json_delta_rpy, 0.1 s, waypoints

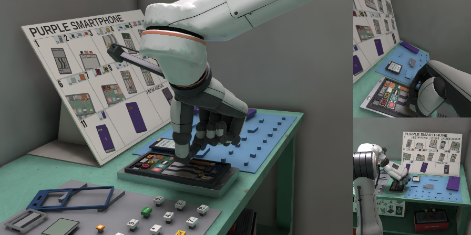R 613 11 788, 19 -4 -98, -10 -99 2, 0, tips 24 56 154, 27 74 157, 9 62 97, -14 58 87, -31 57 78. Base. Camera 281 654 1098, 47 -83 -30, -88 -47 -5

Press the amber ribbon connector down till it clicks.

{"arm": {"position": {"x": -0.1, "y": -0.1, "z": -2.2}, "rotation": {"roll": -0.1, "pitch": 0.0, "yaw": 0.5}, "thumb": {"thumb_x": 0.1, "thumb_y": 1.5, "thumb_z": -0.8}, "index": {"index_x": -0.5, "index_y": -2.0, "index_z": -1.2}, "middle": {"middle_x": 0.0, "middle_y": 0.0, "middle_z": -0.1}, "ring": {"ring_x": -0.2, "ring_y": 0.0, "ring_z": 0.2}, "little": {"little_x": 0.5, "little_y": 0.0, "little_z": -0.1}}, "base": {"forward": 0.0, "left": -0.2, "turn_left": 0.0}}
